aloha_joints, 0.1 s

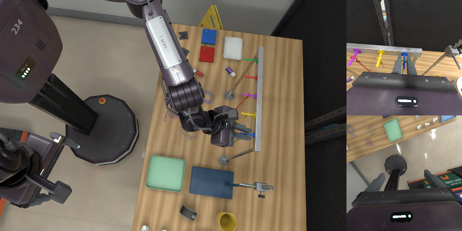R joints -10 141 43 116 -82 55 146, 380 -230 1364, 0 0 -100, 0 -100 0, 110. L joints 93 7 -103 57 -49 -44 143, 783 56 1190, 85 20 -50, 23 -97 0, 13. Torso joints 888. Base. Camera 615 -161 1873, -9 26 -96, 93 37 1
[1.623, 0.122, -1.792, 1.003, -0.856, -0.765, 2.495, 0.12, -0.176, 2.465, 0.745, 2.031, -1.426, 0.953, 2.544, 1.00, 0.888, 0.000, 0.000, 0.000]

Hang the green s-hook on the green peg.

[1.646, 0.126, -1.814, 1.038, -0.887, -0.761, 2.547, 0.00, -0.173, 2.467, 0.744, 2.028, -1.429, 0.957, 2.539, 1.00, 0.886, 0.000, 0.000, 0.000]
